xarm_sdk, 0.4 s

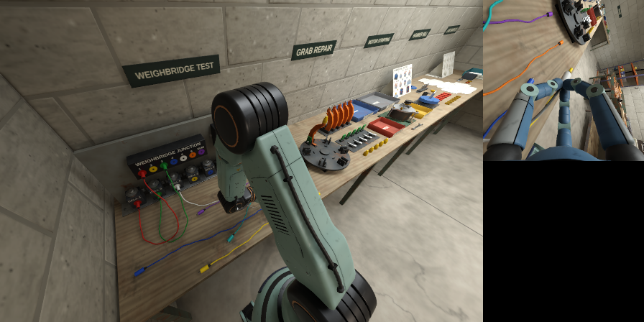R 333 -192 983, 4 -90 -43, -86 -24 44, 2, tips 0 -10 147, 6 3 145, -8 7 147. Base. Camera 39 167 1567, 62 -38 -69, -52 -85 0
arm.set_servo_cartesian([332.9, -191.6, 983.4, 133.8, -52.1, -34.9])
arm.set_gripper_position(14)
arm.move_thumb(0.0, -9.8, 146.7)
arm.move_index(6.0, 3.3, 145.3)
arm.move_middle(-8.3, 7.2, 147.1)
base.move(0.0, 0.0, 0.0)

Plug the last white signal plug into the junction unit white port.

arm.set_servo_cartesian([358.8, -102.3, 1021.0, 133.7, -52.3, -20.3])
arm.set_gripper_position(0)
arm.move_thumb(0.0, -6.4, 145.2)
arm.move_index(3.9, 1.7, 144.0)
arm.move_middle(-4.0, 2.1, 144.4)
